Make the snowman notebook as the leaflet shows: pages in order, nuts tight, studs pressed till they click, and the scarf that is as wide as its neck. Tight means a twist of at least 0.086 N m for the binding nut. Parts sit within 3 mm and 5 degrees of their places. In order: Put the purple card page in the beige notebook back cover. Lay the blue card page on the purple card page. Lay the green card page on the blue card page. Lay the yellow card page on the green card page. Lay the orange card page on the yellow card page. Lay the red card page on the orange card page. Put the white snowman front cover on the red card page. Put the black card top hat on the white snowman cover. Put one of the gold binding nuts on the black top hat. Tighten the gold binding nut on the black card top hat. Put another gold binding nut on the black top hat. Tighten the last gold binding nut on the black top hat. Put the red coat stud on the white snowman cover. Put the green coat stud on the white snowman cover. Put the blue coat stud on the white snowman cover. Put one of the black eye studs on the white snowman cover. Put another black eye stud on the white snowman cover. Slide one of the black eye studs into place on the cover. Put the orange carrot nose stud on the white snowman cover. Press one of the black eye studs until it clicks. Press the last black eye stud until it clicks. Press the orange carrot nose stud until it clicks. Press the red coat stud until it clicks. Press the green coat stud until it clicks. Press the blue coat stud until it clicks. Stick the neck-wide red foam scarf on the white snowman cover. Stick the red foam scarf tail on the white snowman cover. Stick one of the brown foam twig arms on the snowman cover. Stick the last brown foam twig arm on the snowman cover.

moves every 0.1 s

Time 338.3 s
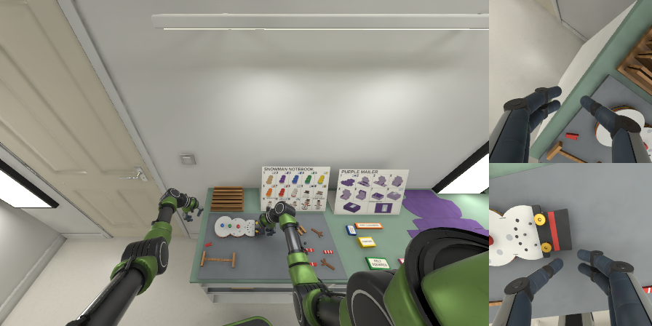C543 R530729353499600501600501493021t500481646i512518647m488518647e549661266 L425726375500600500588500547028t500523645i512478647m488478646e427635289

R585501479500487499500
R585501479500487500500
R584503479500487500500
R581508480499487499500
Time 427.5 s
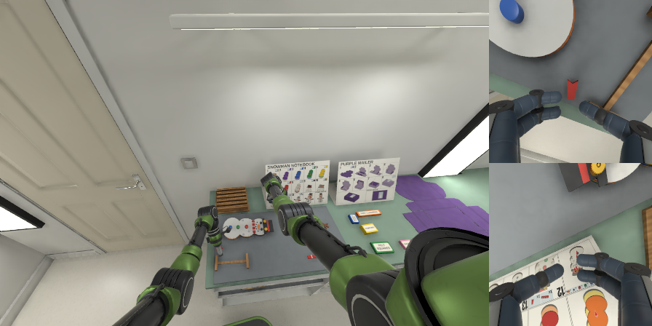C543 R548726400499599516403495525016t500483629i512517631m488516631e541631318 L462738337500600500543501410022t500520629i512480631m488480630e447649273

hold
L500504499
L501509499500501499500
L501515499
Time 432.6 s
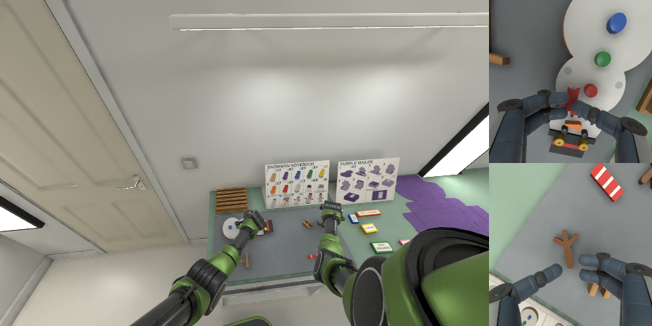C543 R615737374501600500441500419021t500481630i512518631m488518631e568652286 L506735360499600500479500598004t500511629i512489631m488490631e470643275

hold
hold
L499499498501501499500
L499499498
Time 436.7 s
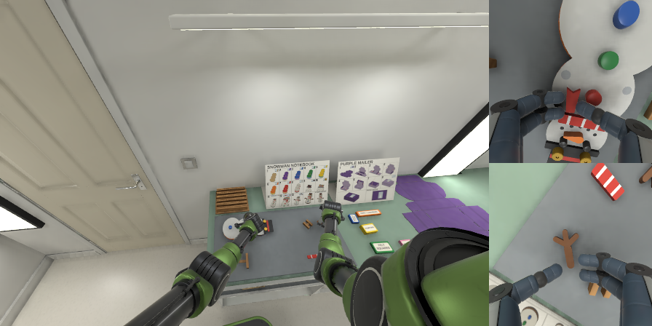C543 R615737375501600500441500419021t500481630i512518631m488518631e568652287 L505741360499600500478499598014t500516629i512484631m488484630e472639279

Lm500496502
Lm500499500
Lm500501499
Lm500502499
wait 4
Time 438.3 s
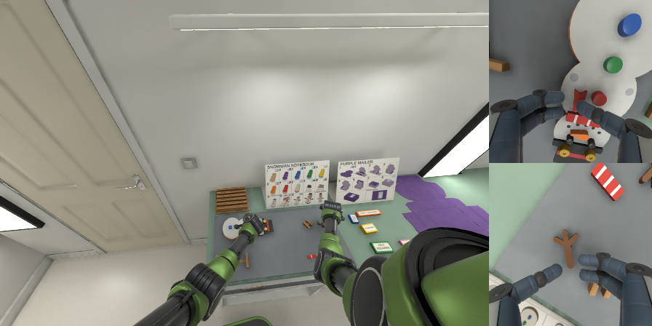C543 R615737375501600500441500419021t500481630i512518631m488518631e568652287 L504739357499600500478499598015t500516630i512484631m488484631e469645272

L499506497
L499507499
Lt500501500
hold
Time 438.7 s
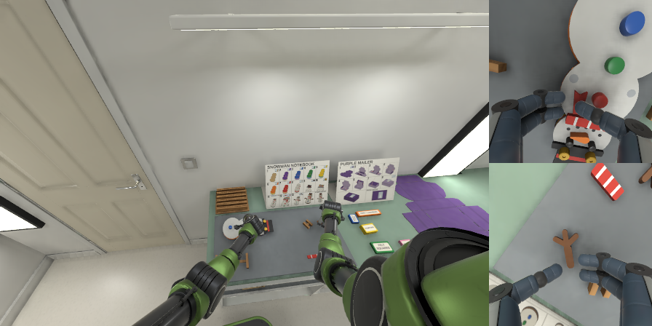C543 R615737375501600500441500419021t500481630i512518631m488518631e568652287 L505740357499600501478499598013t500514628i512485631m488484631e470644273

hold
L499503497t500503502
Lt500504503
hold
R499500499500499500500 Lt500505504
R499504500500498501500 L499501497
R499509501500496501500 L499498497t500506504
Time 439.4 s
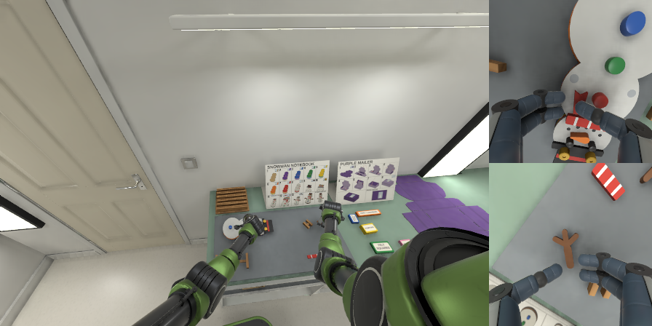C543 R615738375500600500442500418021t500481630i512518631m488518631e568652288 L505740357499600501478499598013t500515628i512485631m488484631e470644274

R499515501500495501500 L496491495
R499519501501495500500 L492484492
R499517500501496500500 L482478482500498499500t500503502
R499512499t500504500i500495500m500496500 L470476471500496499500t500498499
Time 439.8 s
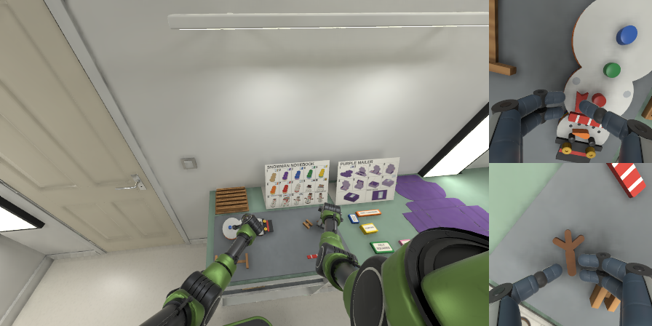C543 R614744375500600500447500416021t500481630i512518631m488518631e569650289 L501735354500600501477499597019t500520632i512485631m488484631e466648267

R498506498t500505500m500495500 L458480458500493500500t500497498
Rt500505500i500495500m500495500 L449485450500492500500t500497498
Rt500505500i500495500m500495500 L444490445500491500500t500498499
Rt500505500i500495500m500495500 L442492444500491500500
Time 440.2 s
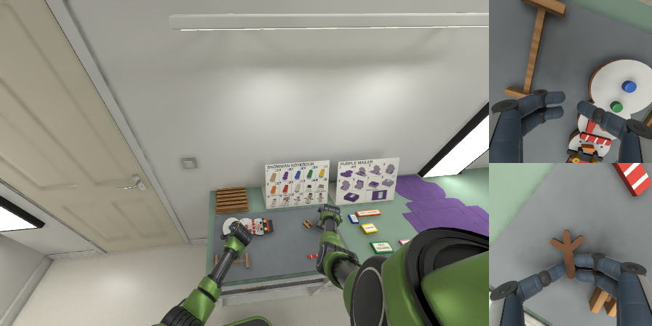C543 R615745375500600501447500415009t500487630i512512631m488513631e571650291 L487731340500600501469499595015t500517630i512485631m488484631e455658250

Rt500505500i500495500m500495500 L442491443499491500500
Rt500501500i500499500m500499500 L442490444499491500500
Rt500502498i500498498m500498498 L444489445499491501500
Rt500502498i500498498 L448489449500492501500
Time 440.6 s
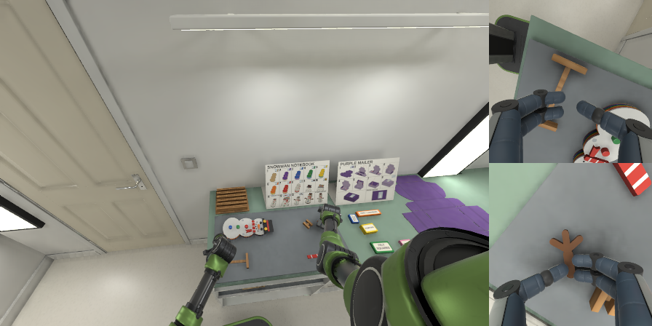C543 R615745376500600501447500415005t500489629i512511631m488511631e571649292 L470728323500600501460499592015t500517630i512485631m488484631e444662230

Rt500504498i500496498m500497498 L458491458500493501500
L469493469
Rm500496499 L481496481
Rt500504498i500496498
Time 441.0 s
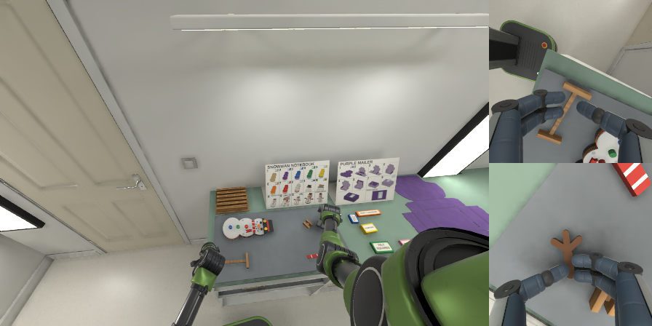C543 R615745376500600501447500415003t500490629i512510631m488510630e571649292 L460726314500600501456499590015t500517630i512485631m488484631e439662218

Rt500505497m500496498
Ri500495497
L499500499500499500500
hold
hold
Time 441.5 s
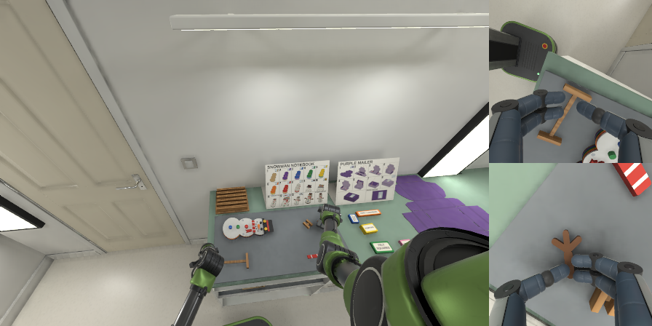C543 R615745376500600501447500415003t500490628i512510630m488510630e571649292 L460726314500600501455499589015t500517630i512485631m488484631e438662217

hold
hold
hold
R500497499
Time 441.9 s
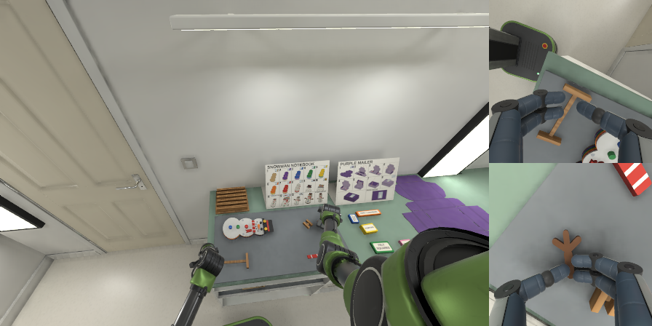C543 R615745376500600501447500415002t500490628i512510630m488510630e571649292 L460726314500600501455499589015t500517630i512485631m488484631e438662217

R499493499
R493483498500501500500
R485473496500503500500
R468466493500505500500
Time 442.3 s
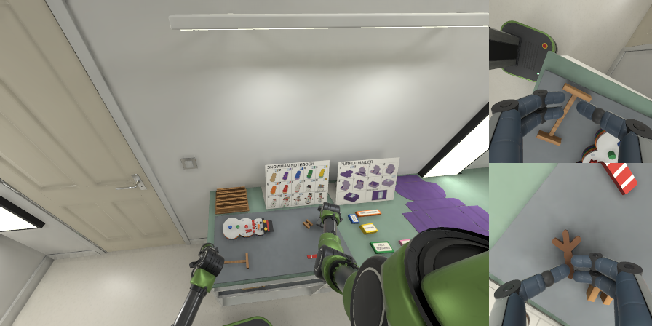C543 R612740375500600500446500416002t500490628i512510630m488510630e568651288 L460726314500600501455499589015t500517630i512485631m488484631e438662216

R452465489500508500500
R436472486500511500500
R427481484499513500500
R421490484499514500500
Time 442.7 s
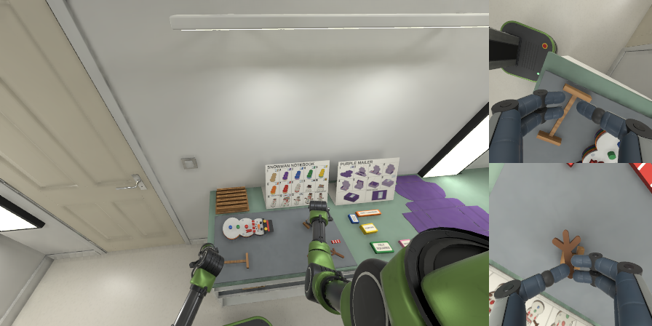C543 R594732372500600500437500423002t500490628i512510630m488510630e559657278 L460726314500600501455499589015t500517630i512485631m488484631e438662217

R419495484500514500500
R418498484500514500500
R417499483500514500500
R417499483500514500500 L500499499
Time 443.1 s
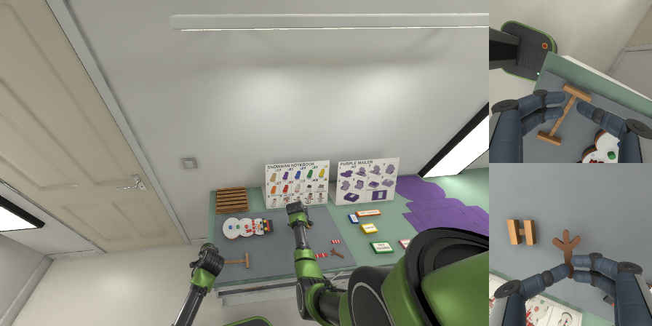C543 R568731367500600500426500433002t500490628i512509630m488510630e551660270 L460726314500600501455499589015t500517630i512485631m488484631e438662217

R417499483500514500500
R418499483500514500500
R418499483500514501500
R418499483500514501500
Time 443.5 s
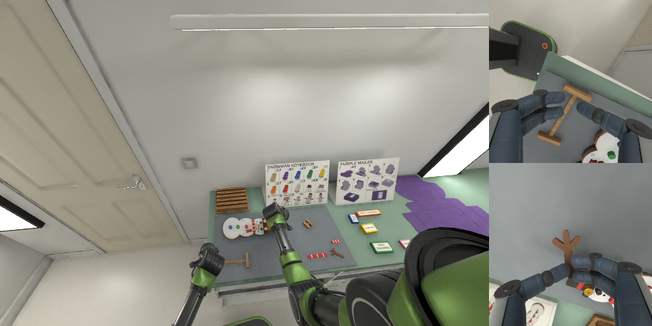C543 R543731362500600501417501445002t500490628i512509630m488510630e546660268 L460726314500600501455499589015t500517630i512485631m488484631e439662217

R417499483500514501500
R417500484499514501500
R418501484499514501500
R420504484499514501500
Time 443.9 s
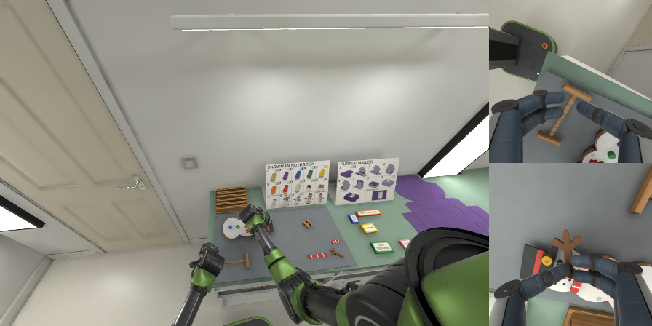C543 R517732357500600501409500458002t500490628i512509630m488510630e539659272 L460726314500600501455499589015t500517630i512485631m488484631e439662217

R426508485499513500500
R440510487499511500500
R457509490
R475506494500504501500
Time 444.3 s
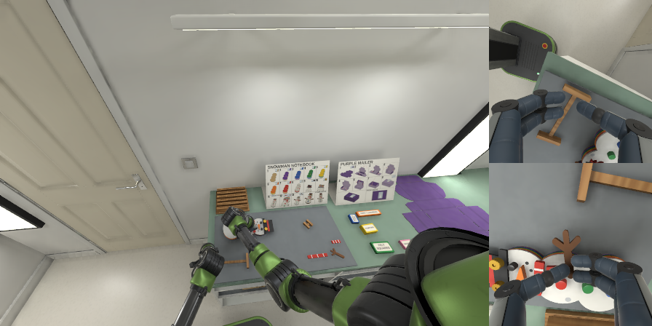C543 R499735354501600500405501468002t500490628i512509630m488510630e530655278 L460726314500600501455499589015t500517630i512485631m488484631e439662217

R488503496500502501500
hold
hold
hold
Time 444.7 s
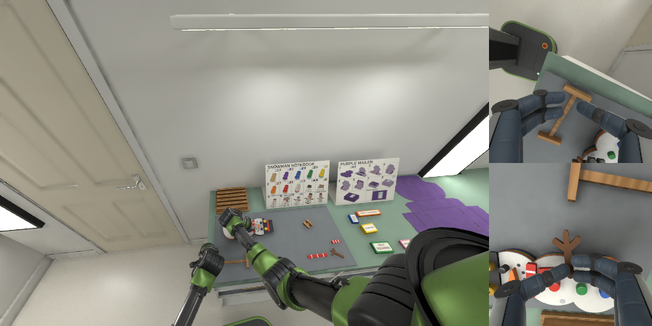C543 R497735353500600500405500470002t500490628i512509630m488510630e528655280 L460726314500600501455499589015t500517630i512485631m488484631e439662217

hold
hold
hold
R501500500
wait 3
R501500499
R501501499
R501503499
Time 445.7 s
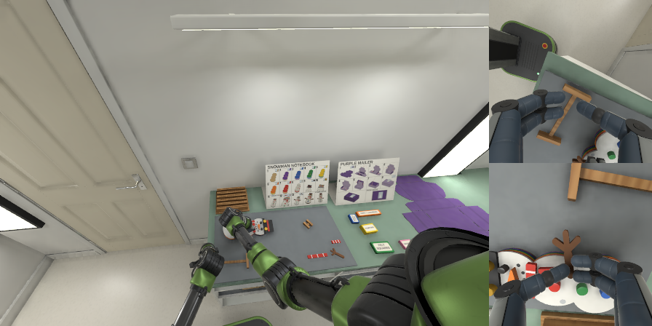C543 R497736353500600500405500470002t500490628i512509630m488510630e528655280 L460726314500600501455499589015t500517630i512485631m488484631e439662217

R502506500
R501507500
R501508500
R501506500
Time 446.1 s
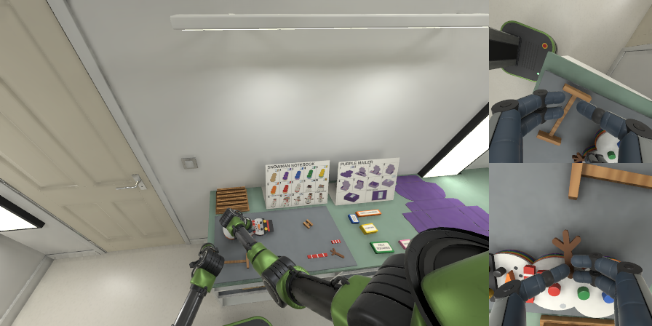C543 R497738353500600500405500470002t500490628i512509630m488510630e528654281 L460726314500600501455499589015t500517630i512485631m488484631e439662217

R501505499
hold
hold
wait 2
R500499500500500499500
